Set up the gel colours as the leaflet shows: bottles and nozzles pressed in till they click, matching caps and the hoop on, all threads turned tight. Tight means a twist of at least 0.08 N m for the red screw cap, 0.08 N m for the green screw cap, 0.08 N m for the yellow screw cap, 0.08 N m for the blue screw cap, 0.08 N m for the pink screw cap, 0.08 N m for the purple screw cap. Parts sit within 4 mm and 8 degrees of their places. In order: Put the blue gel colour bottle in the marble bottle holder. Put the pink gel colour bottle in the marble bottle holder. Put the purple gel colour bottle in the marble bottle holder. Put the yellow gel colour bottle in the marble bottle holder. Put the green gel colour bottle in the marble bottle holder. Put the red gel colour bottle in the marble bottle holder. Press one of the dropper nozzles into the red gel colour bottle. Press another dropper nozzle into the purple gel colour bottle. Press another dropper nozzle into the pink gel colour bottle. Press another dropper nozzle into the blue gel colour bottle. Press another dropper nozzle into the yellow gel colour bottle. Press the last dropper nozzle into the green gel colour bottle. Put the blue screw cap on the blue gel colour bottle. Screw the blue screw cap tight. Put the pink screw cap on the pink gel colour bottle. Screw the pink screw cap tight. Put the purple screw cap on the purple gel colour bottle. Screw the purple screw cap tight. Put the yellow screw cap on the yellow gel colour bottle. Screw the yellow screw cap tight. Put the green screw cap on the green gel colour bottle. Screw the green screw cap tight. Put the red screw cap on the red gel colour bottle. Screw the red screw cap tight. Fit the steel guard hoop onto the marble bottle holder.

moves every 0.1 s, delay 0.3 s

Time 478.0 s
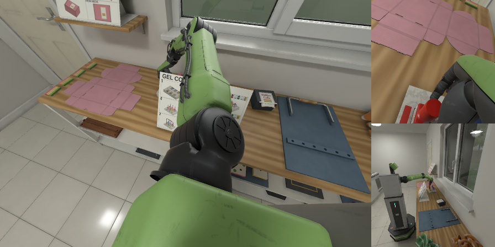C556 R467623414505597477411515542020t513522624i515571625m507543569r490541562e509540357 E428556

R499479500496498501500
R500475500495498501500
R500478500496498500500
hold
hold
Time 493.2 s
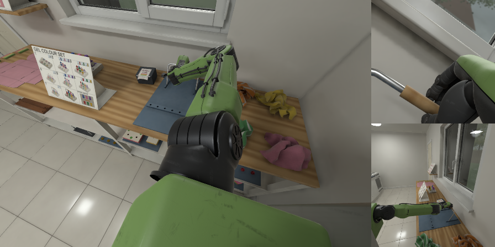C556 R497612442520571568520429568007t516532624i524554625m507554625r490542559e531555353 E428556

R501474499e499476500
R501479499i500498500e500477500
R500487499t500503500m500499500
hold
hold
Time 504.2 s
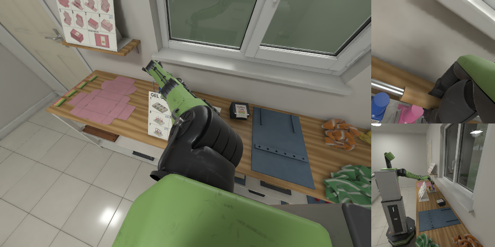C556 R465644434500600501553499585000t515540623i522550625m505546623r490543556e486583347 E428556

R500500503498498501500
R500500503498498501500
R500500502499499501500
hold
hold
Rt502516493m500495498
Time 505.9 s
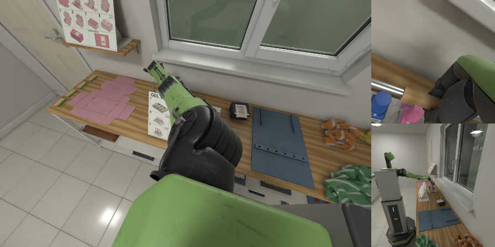C556 R465646435498600499551502586000t515540622i522549625m505546623r490543556e484581347 E428556

R496506487489501502500t501515494i498489495
R494507484489501503500
R495507485492500502500
R497506488494500501500
R499505491496500500500m500495497
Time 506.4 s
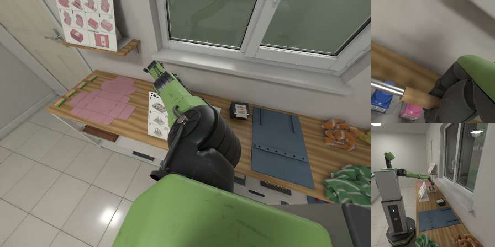C556 R463649430495599488551513585000t515541622i522549624m505545623r490543556e479575348 E428556

R499503495
R499501497
hold
hold
hold
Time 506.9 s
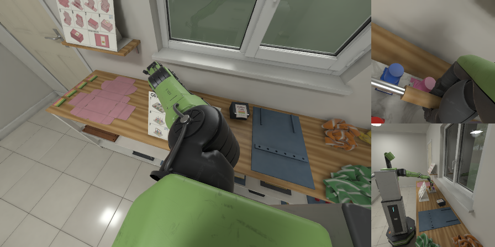C556 R462651426494598482551518584000t515540622i522549624m506545623r490543556e476572348 E428556

Rt500508497i499494498m499497498
Rt499500500i500499500m500499500
Rt500498500i500501500m500502500
Rt500498500i500503500m501503500
Rt500497500i500504500m500504500
Rt499492501i501511500m501513501r500499502
Rt499484501i500517500m501521501r500498506
Rt499487501i501516500m500519501r500497507
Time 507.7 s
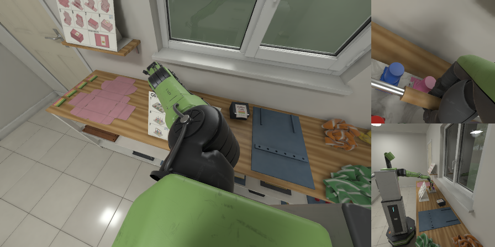C556 R462651426494598482551518584000t516538623i522551625m506547623r490543556e476572348 E428556

Rt500493500m499512501r500498506
Rt500498501r500499504
Rr500500503
hold
R501495501t500495500i500505501m500505501
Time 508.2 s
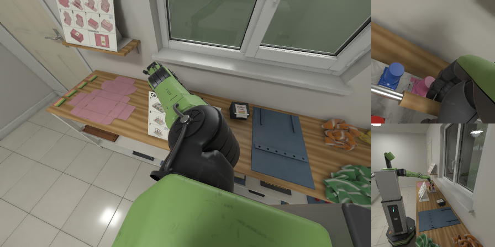C556 R462651426494598482551518584031t515524624i523570625m506570625r490540564e476572348 E428556

R503486504499500500500
R503472506498501499500t500493500i500507500m500507500
R502460504496502497500t500487500i500513500m500513500
R497453499495502495500t500486500i500514500m500514500
R494454491496502493500i500510500m500510500
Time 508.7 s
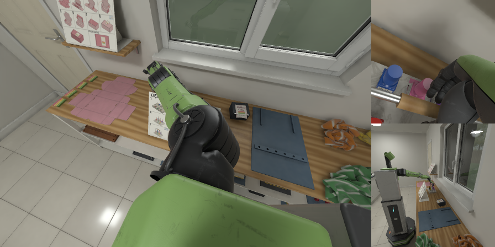C556 R463648427494598481551519584041t515519625i524575626m506575626r490540566e477570349 E428556

R491460482497502491500
R490467474498502491500
R491475471498502492500
R494482473498502494500
R497490480498501496500
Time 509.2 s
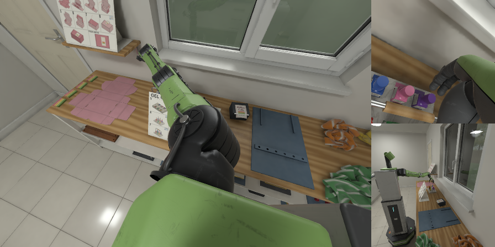C556 R461626423504597476557518581070t515504625i524589626m506589626r490540566e481575349 E428556

R499496490
hold
hold
R496507507503497502500t500504500i500497500m500496500
R492515514506492503500t500512500i500489500m500488500
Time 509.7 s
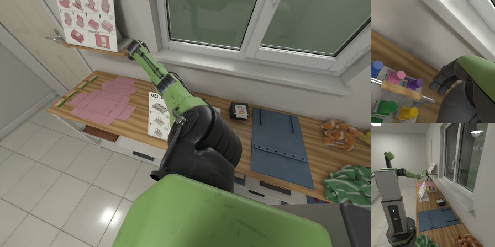C556 R459620414511596474560515579070t515504625i524589626m506589626r490540566e483579348 E428556

R490524520509488504500i500489500
R488527524512486505500t500505500i500498500m500498500
R488528525513486505500t501520497i499491499m500491498r500500498
R489526523512486505500t500501500i500498500m500498500r500500501
R491521519510489505500t501514498i500489499m500490498r500500499
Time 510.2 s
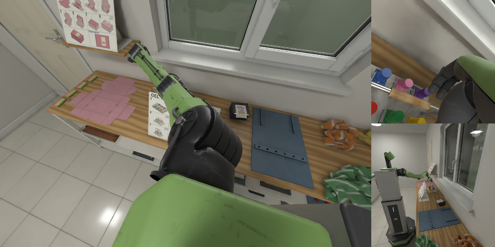C556 R456627420510598484549509587050t515514625i524579626m506579626r490540566e483582346 E428556

R493516514508491504500t500492501i501502500m500503501r500500501
R496509508505495502500
Rm500505501
R499500500
hold
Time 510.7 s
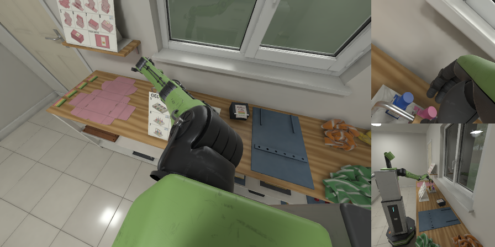C556 R451638431504600502530496595036t515522624i524574625m506574625r490540566e485586345 E428556

hold
B491500500
B478500500
B467500501
B468500501
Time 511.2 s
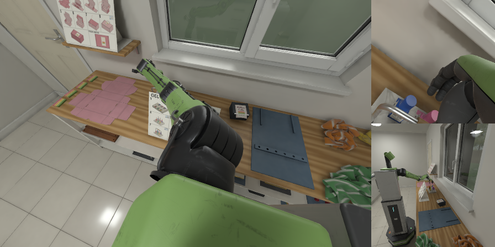C556 R451638431504600503530496595046t515516625i524577625m506577625r490540566e486586344 E428556

B480500500
hold
hold
hold
hold
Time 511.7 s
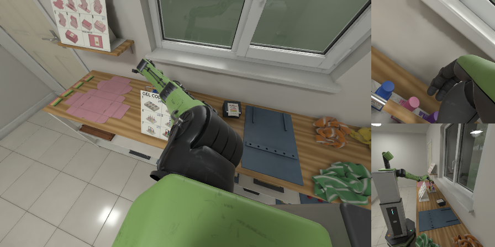C556 R450637431503600504530496595046t515516625i524577625m506577625r490540566e483586346 E428556

hold
hold
hold
R497507501499500501500
R498512501498499501500
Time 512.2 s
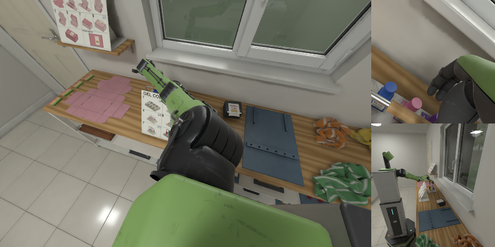C556 R451638431504600503530496595046t515516625i524577625m506577625r490540566e484586345 E428556

R499516500498499502500
R499516500499499502500
R500515500
R500511500500499501500
R500506500
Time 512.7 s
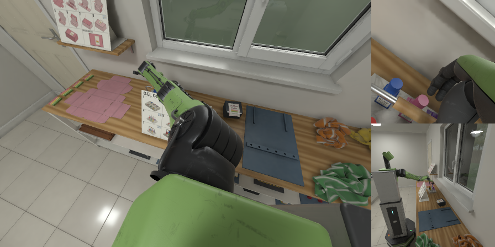C556 R450644431501600501529499596046t515516625i524577625m506577625r490540566e482585345 E428556

hold
hold
Rt500505500i500496500m500496500
Rt500513500i500488500m500488500
Rt500513500m500488500
Rt500502500i500498500m500498500
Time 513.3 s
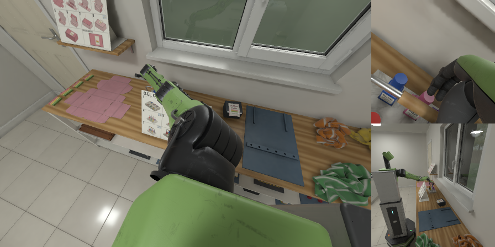C556 R450647431500600501528499596046t515516625i524577625m506577625r490540566e481585344 E428556

Rt500506499i499498500m500497499r500500498
Rt500503500i500497500m500496500r500500501
Rt500503499i500498499m500497499r500499500
Rt500504499i500497499m500497499r500500498
Rt500501500i500499500m500499500r500501500
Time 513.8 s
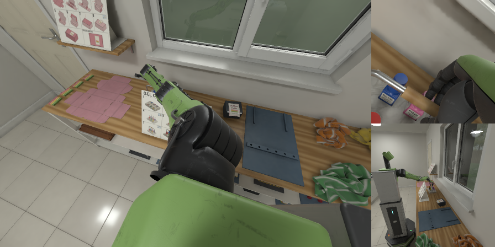C556 R450647431500600501528499596024t515528624i524567625m506567625r490540565e481585344 E428556

Rt500504499i499497500m500497500r500501499
Rm500498500r500501498
Rt500504499
Ri500499500r500500497
Rr500500497
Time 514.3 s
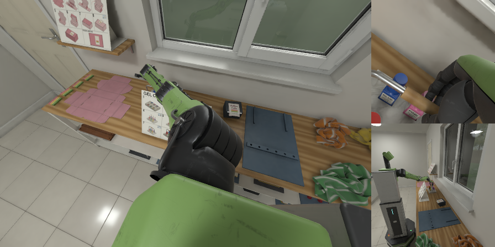C556 R450647431500600501528499596015t515533624i523563625m506563625r490541564e481585344 E428556

R501499502500500501500m500498500
R501500505m500498499r500501498
R501500504500499501500i500498500m500497499
hold
hold
hold
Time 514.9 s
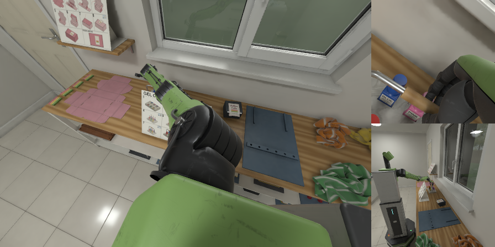C556 R450647433499600501528500596015t515533624i523563625m506563625r490542560e480583345 E428556

Rt500502500i500499500m500499500
Rt500501500i500501500m500501500
Rt500499500i500502500m500502500
Rt500497500i500503500m500503500
Rt500496500i500504500m500504500
Rt500496500r500500501
Rt500496500r500499504
Ri500501500m500501500r500499505
R500494500500501500500t500495500i500504500m500504500r500499504
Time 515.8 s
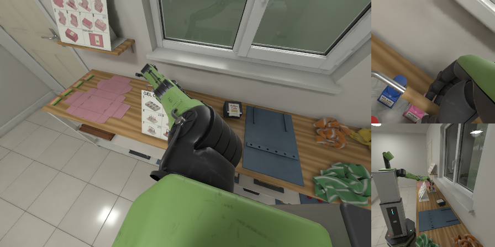C556 R450647433499600501527500596023t515529624i523567625m506567625r490542559e480583345 E428556

R500484500500503499500r500499503
R498473497501505499500t500492500i500508500m500508500
R495465491501505498500t500485500i500514500m500514500
R492463482501504497500t500482500i500517500m500517500
R490466473501503496500m500513500
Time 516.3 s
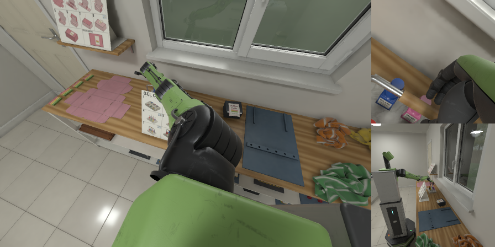C556 R450641432500600501531499595034t515523624i524572625m506572625r490540565e482584345 E428556

R491473470500502497500t500493500
R494480473500502497500
R496488481
hold
R499500498
